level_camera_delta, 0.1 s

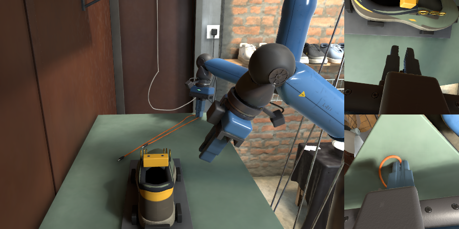R 120 413 1162, -9 99 -12, 81 0 -59, 1. L 75 277 538, -42 87 26, 7 -26 96, 12. Base. Camera 431, 0 34 94, 100 0 0

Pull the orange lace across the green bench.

R526500529501500499499 L500500500 B500500500
